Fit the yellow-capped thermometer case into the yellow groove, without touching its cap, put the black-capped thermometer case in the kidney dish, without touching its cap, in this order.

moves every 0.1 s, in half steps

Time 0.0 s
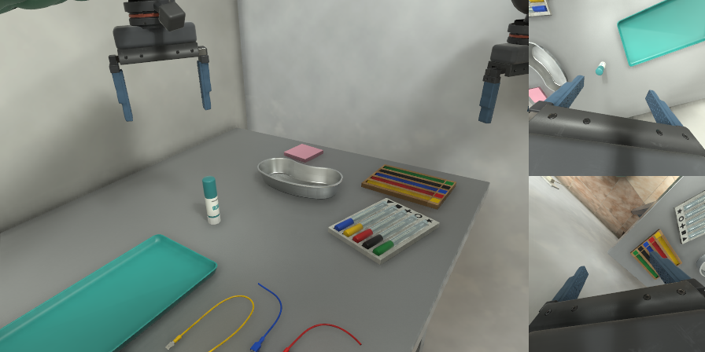C526 R611559419500600500406500466110e707549352 L460541393500600500406500466110e436492269

R497502501 L497504501500500500460
L503506502500500500460
L513508502500500500460
L528512505500504500460
L546518507500510500460
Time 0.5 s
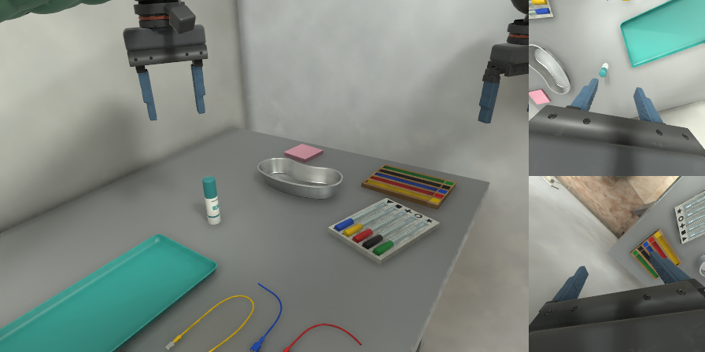C526 R611559419500600500406500466110e707549353 L464543394500600500405500468054e437493270

L568526510500520500460
L584530511500528500476
L594534515500534500500
L598534516500536500500
L598534516499536497500
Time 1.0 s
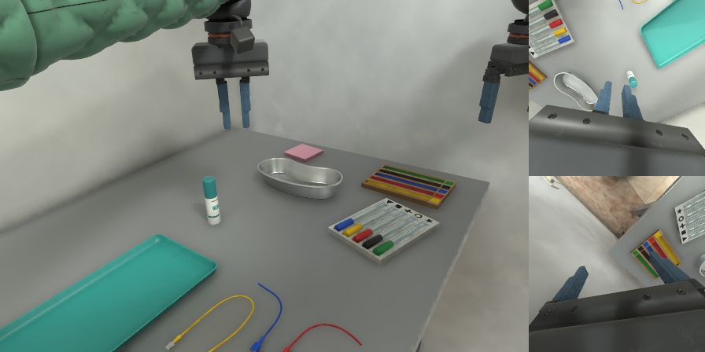C526 R611559419500600500406500466110e707549353 L488550397499600500400499496019e443501279

L599534514499536497500
L598532513500536500500
L598534513500536500500
L599536514500536500500
L598534513500534500500e538524555
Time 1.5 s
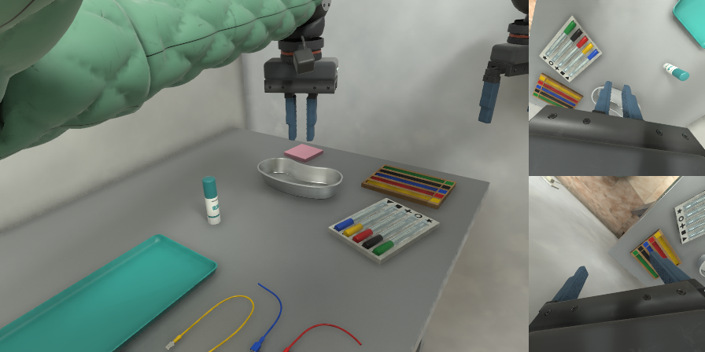C526 R611559419500600500406500466110e707549353 L515559401500600500404500529019e452509291

L598534513501536498500
L598534513501536498500
L595538514500536500500
L593542513500536500500
L591550511500536500500
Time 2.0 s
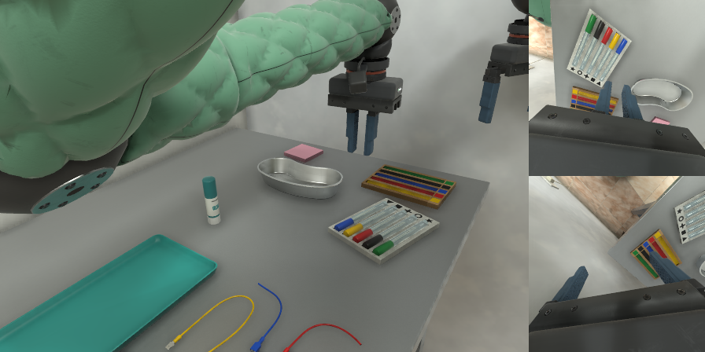C526 R611559419500600500406500466110e706549353 L541568405499600500419500559019e463516304

L587558511501536498500
L578568510501536498500
L565576508500534500500
L547578505500528500500
L529574503501518498500
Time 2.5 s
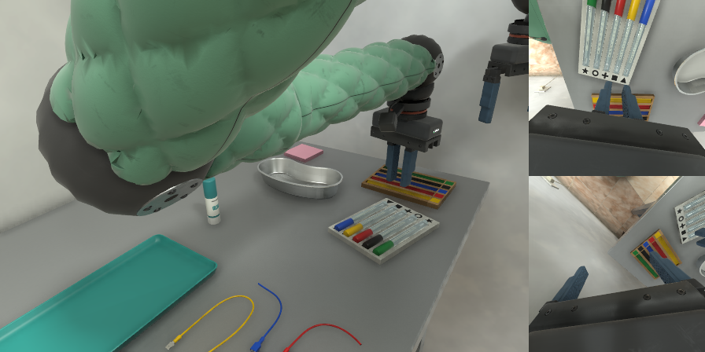C526 R611559419500600500406500466110e706549353 L559586407499600500440500580019e474522313

L512556501501508498500
L504540501
L499520502500500500500
L498510499
hold
